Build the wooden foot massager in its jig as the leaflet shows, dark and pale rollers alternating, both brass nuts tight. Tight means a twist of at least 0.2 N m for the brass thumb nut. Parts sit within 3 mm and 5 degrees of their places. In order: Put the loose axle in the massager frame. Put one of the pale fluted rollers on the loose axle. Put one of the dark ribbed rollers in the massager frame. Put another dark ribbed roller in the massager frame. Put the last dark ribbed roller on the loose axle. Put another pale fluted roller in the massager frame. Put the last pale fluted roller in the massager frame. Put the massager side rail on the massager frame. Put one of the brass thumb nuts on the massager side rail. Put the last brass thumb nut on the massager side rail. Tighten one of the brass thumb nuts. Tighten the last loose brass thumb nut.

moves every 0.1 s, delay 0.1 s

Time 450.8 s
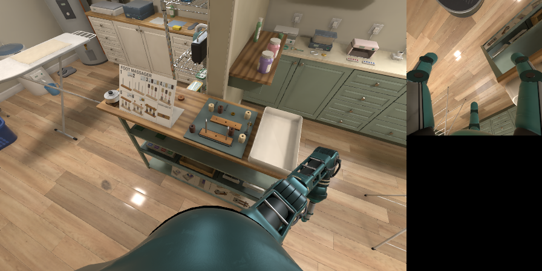C552 R604687311500600500510500599148t500416653i573542653m427542653e555619288

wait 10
R500497500
R500490500e500491500
R500482500e500482500
R500475500e500477500
R499474500e500477500
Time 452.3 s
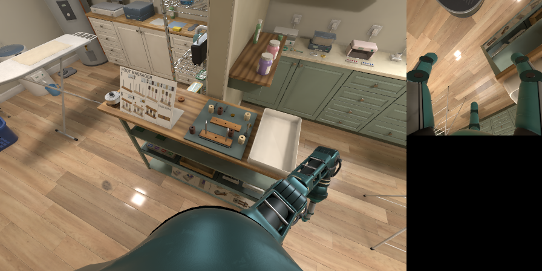C552 R604686311500600500510500599148t500416653i573542653m427542653e554619288

R499474500e500477500
R499478500e500477500
R500484499e501477500
R500492499
hold
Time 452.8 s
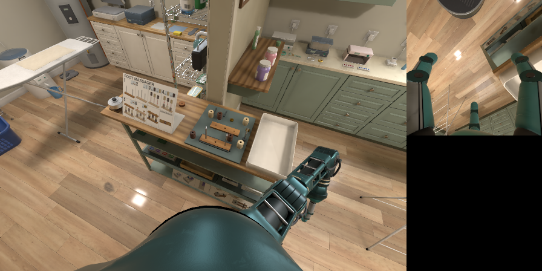C552 R604687311500600500510500599148t500416653i573542653m427542653e555619288

hold
hold
hold
R501502505502502497500t500503500i498499500m502499500
R503505509504504494500t500508500i493496500m507496500
R502508513506508491500t500512500i490494500m510494500
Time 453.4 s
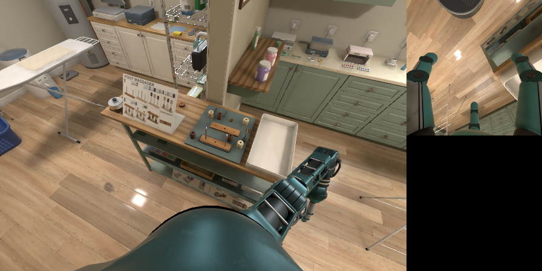C552 R605687312502600502512498599148t500418653i572541653m428541653e554620288

R500509516508512489500t500510500i490494500m510494500
R499509521511516487500t500508500i491495500m509495500
R499508524513519486500t500505500i491495500m509495500
R497505524514522486500t500505500i491495500m509495500
R494502523514523488500t500506500i491495500m509495500
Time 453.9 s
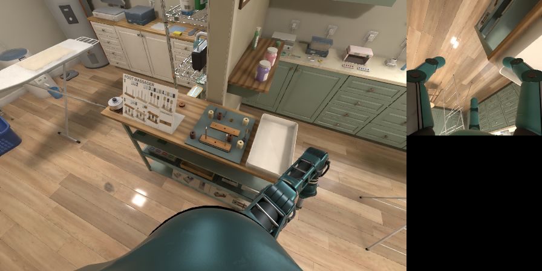C552 R605691322526595515534476591116t500432653i557533653m443533653e546627286

R490499520514524490500t500507500i491495500m509495500
R487496518514525492500t500508500i490494500m510494500
R483493516513526494500t500508500i490494500m510494500
R479491514513526496500t500508500i490494500m510494500
R475490512512527498500t500508500i490494500m510494500
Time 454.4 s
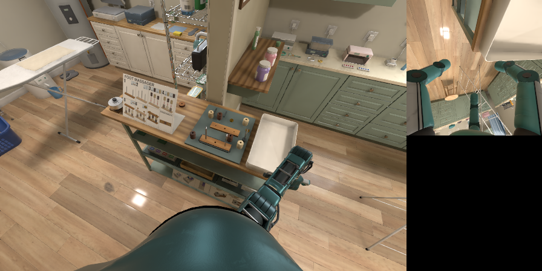C552 R599689332548586520563451560087t500443653i543525653m457525653e536635283

R471489510512527500500t500508500i489494500m511494500
R469487509512527502500t500510500i489494500m511494500
R466487506512527503500t500512500i489494500m511494500
R464488505512527505500t500512500i489493500m511493500
R462489503512527507500t500513500i495497500m505497500
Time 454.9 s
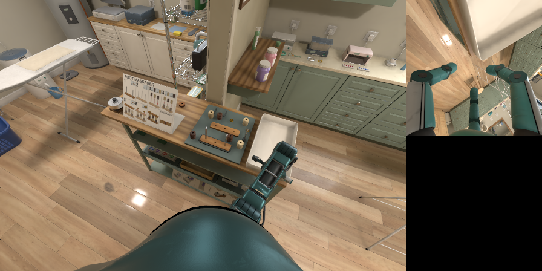C552 R584683336554583513582444513054t500458653i528516653m472516653e527640280

R462489502512526508500t500513499i494497499m506497499
R460489501511526509500t500513499
R459490499510525512500t500505498i491495497m509495497
R457490497509525514500t500501500i499499500m501499500
R456490495508524515500t500501500i499499500m501499500
